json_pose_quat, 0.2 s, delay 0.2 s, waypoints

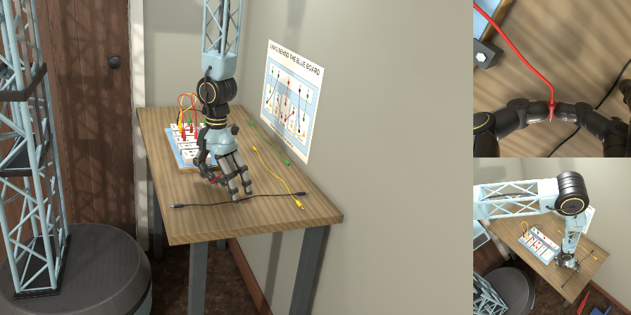R 485 -350 27, 3 -4 -100, 63 -78 5, 4, tips 0 -16 157, 30 97 175, 0 11 159, -30 96 176. Camera 265 -1342 616, 24 86 -44, 97 -23 8
{"arm": {"position": [0.485, -0.350, 0.027], "rotation": [0.026, 0.943, 0.332, 0.009], "gripper": 0.004, "thumb": [0.000, -0.016, 0.157], "index": [0.030, 0.097, 0.175], "middle": [0.000, 0.011, 0.159], "ring": [-0.030, 0.096, 0.176]}}

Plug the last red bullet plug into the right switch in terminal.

{"arm": {"position": [0.477, -0.369, 0.029], "rotation": [0.053, 0.799, 0.597, 0.044], "gripper": 0.000, "thumb": [0.000, -0.002, 0.149], "index": [0.030, 0.095, 0.176], "middle": [0.000, -0.011, 0.146], "ring": [-0.030, 0.094, 0.176]}}
